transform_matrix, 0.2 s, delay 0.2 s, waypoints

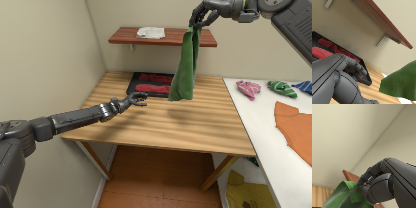R 639 -71 1342, 29 52 -80, 47 65 60, 0, tips 13 41 101, 19 50 105, 3 48 104, -10 44 102, -24 46 92. L 622 111 1012, 11 -98 -15, -99 -11 -1, 51, tips 13 -7 104, 18 -71 105, 3 -71 105, -10 -71 102, -23 -73 92. Base. Head 6 45. Camera 136 8 1471, 71 7 -70, 10 -100 0
right matrix: -0.830 0.474 0.294 0.639 0.555 0.648 0.521 -0.071 0.056 0.596 -0.801 1.342; gripper: 0.000; thumb: 0.013 0.041 0.101; index: 0.019 0.050 0.105; middle: 0.003 0.048 0.104; ring: -0.010 0.044 0.102; little: -0.024 0.046 0.092
left matrix: 0.011 -0.994 0.107 0.622 -0.151 -0.108 -0.983 0.111 0.989 -0.005 -0.151 1.012; gripper: 0.051; thumb: 0.013 -0.007 0.104; index: 0.018 -0.071 0.105; middle: 0.003 -0.071 0.105; ring: -0.010 -0.071 0.102; little: -0.023 -0.073 0.092
base: 0.000 0.000 0.000
head: 0.098 0.779

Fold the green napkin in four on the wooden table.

right matrix: -0.932 0.314 0.181 0.623 0.358 0.727 0.586 -0.074 0.053 0.611 -0.790 1.346; thumb: 0.017 0.059 0.091; index: 0.017 0.037 0.100; middle: 0.004 0.043 0.102; ring: -0.010 0.045 0.102; little: -0.023 0.046 0.092
left matrix: 0.003 -0.997 0.072 0.621 -0.101 -0.072 -0.992 0.113 0.995 -0.005 -0.101 1.002; thumb: 0.013 -0.008 0.104; index: 0.018 -0.071 0.106; ring: -0.010 -0.072 0.102
base: -0.001 0.000 0.000
head: 0.097 0.781
